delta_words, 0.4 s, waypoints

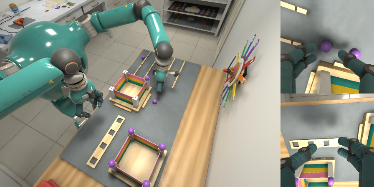R -201 478 299, 1 100 0, 45 0 89, 39, tips 0 -29 146, 12 28 147, -12 28 146. L 89 595 499, 0 100 0, -20 0 -98, 40, tips 0 29 146, 12 -28 146, -12 -28 147. Camera 651, -2 79 61, 100 3 0

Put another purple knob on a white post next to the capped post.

R right 0 close 1t500500500i500500500m500500500 L down 22 close 15t500491500i500508500m500508500
